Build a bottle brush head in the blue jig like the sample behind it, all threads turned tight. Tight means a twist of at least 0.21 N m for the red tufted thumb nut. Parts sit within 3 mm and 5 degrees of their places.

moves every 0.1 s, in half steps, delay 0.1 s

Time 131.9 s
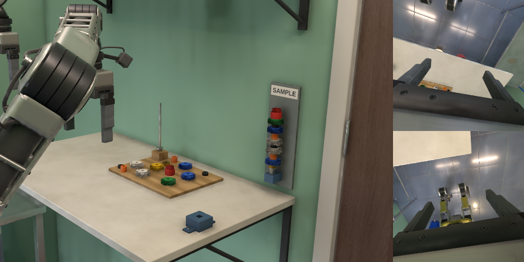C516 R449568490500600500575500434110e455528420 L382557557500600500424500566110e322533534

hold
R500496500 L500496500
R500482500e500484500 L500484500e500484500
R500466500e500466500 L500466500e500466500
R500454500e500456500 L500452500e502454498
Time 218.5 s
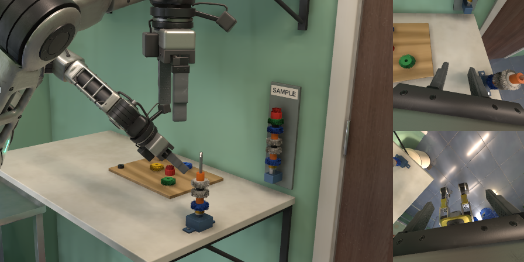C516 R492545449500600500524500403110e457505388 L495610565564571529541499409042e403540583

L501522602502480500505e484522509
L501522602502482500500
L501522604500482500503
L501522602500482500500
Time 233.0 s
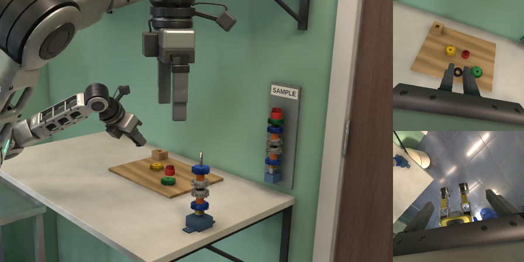C516 R492545449500600500524500403110e457505388 L464605603547571553574501433019e373600577

L558460409498530500500
L557460413498528498500e550458524
L557460413498526498500e569482513
L557460413498528500500e588510498
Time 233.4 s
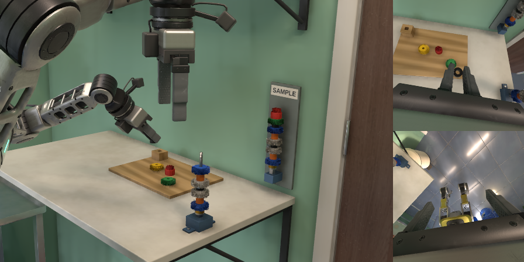C516 R492545449500600500524500403110e457505388 L476596584557571542559500419019e382590584

L560458410500528500500
L560458408500528500500
L558458409500528498500
L558464407500530498500
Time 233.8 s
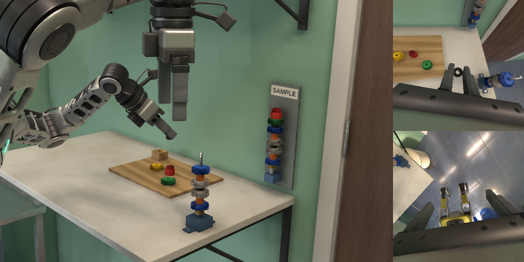C516 R492545449500600500524500403110e457505388 L489588565564571529541501409019e403592582

L559470405500528500500e586486474
L560484408498520500500e584484467
L558496409498512498500
L547508425
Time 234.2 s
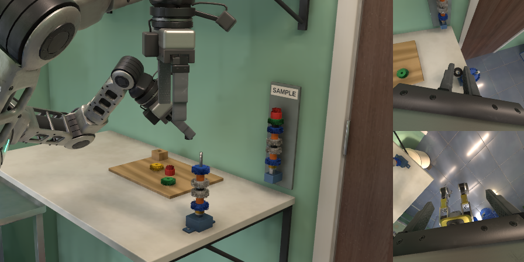C516 R492545449500600500524500403110e457505388 L501583546568571518525500403019e422590576

L534510448
L517508473500500500500
hold
L500500498
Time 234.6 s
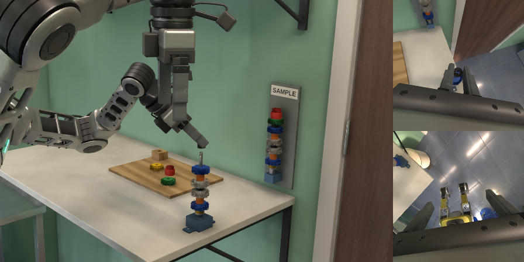C516 R492545449500600500524500403110e457505388 L508584536569571517524500403019e433590569

L500500500
L500502500
L500510502
L500518502
L500524500
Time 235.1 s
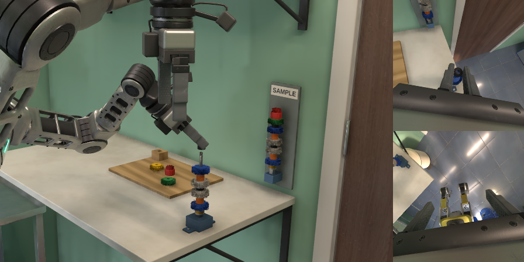C516 R492545449500600500524500403110e457505388 L508586536569571517524500403019e432591569

L500524500
L500530500
L500536500
L498536500
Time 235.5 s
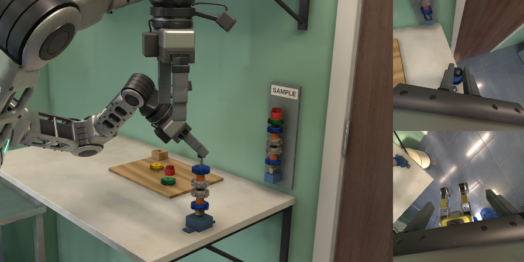C516 R492544449500600500524500403110e457505388 L508590536570570517524500403019e430593570

L500544500499500506513
L504522503
hold
hold
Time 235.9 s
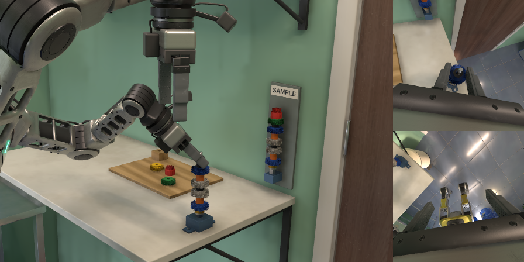C516 R492545449500600500524500403110e457505388 L508596536569571517524500403032e427596570

hold
hold
hold
L475496493
L449496492500500500503
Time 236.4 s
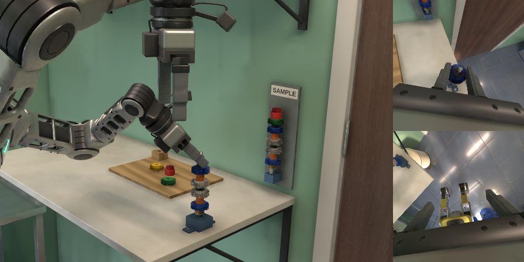C516 R492545449500600500524500403110e457505388 L508596536569571517524500403032e427596570

L431506511500494500500e457508520
L432518538500488500503
L452532570500482500500
L473542590500480500504
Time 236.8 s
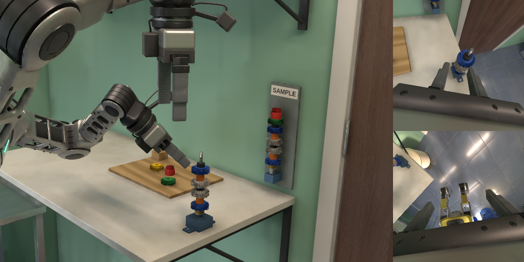C516 R492545449500600500524500403110e457505388 L495597538568570520528500404038e418597575

L481546600500478500500
L483546601500478500504
L483546601500478502500
L483546601500478502504e436478514
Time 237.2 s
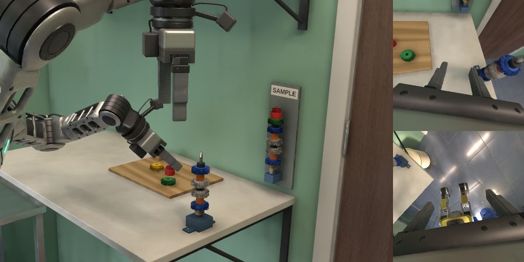C516 R492545449500600500524500403110e457505388 L490607559564570530542500409046e400594582

L483546601502478500500
L481546600502478500504
L481544598500478500500
L482542594500478500500
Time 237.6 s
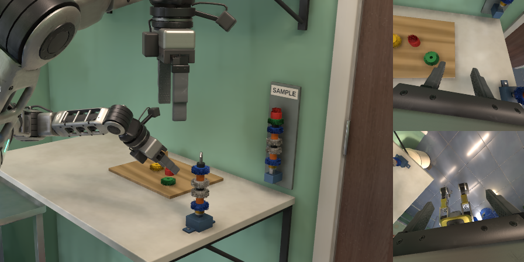C516 R492545449500600500524500403110e457505388 L486616580558571540556500417054e388588584

L485536577500482500500
L489526555500488500500
L494512529500494500500
L498504510500498500503
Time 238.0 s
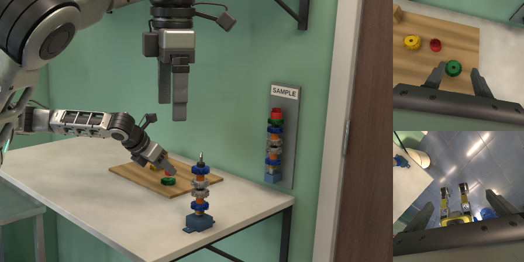C516 R492545449500600500524500403110e457505388 L483624597553571547566500425054e383585585

hold
hold
hold
hold
L505512505
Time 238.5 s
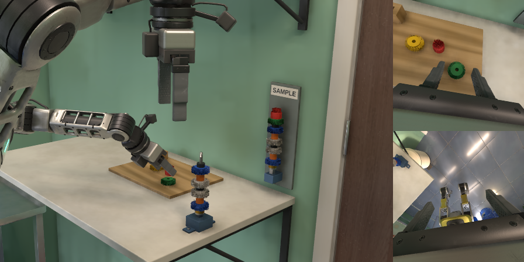C516 R492545449500600500524500403110e457505388 L482625598552571547567500426057e383585585

L510526510
L512532510
L509528508
L504526503
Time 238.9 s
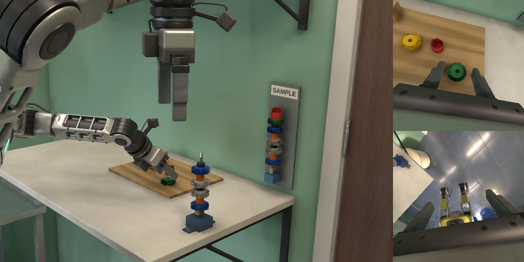C516 R492545449500600500524500403110e457505388 L484629599552571547567500426057e384588584

L502522502
hold
L500504500
hold
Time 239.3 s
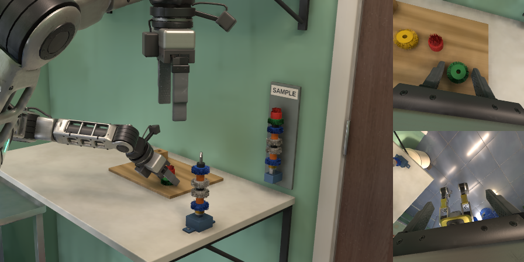C516 R492545449500600500524500403110e457505388 L485633600552571547567500426057e385590584

L500500498500500500460
L500500500500500500460
L500500500500500500460
L500500500500500500490
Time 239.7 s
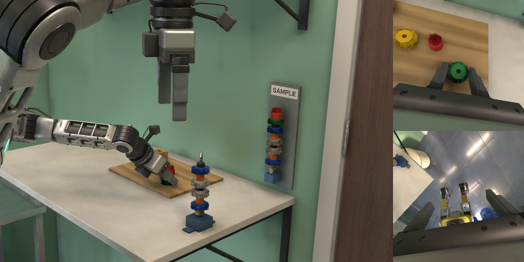C516 R492545449500600500524500403110e457505388 L485633600552571547567500426043e385590584

L500500500500500500490
L500500500500500500490
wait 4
L500474500
L500444498
L505420485500502500500
L512412468500508500500
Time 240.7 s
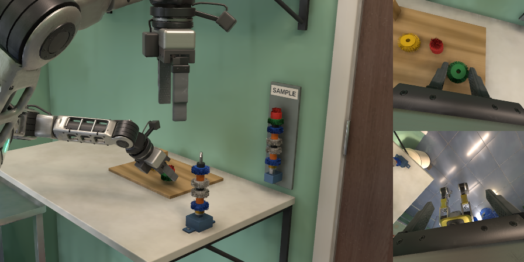C516 R492545449500600500524500403110e457505388 L485628600552571547567500426043e385588585

L520416447500516500500
L526424430500520500500
L530434420500524500500
L530436418500524500500
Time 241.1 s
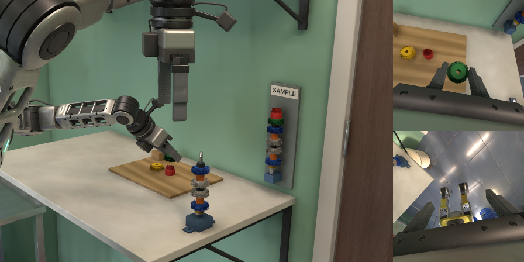C516 R492545449500600500524500403110e457505388 L489610589557571542560500420043e389586585

L530438416500524500500
L530436416500524498500e568520485
L530436416500524498500e575512482
L530438416500524500500
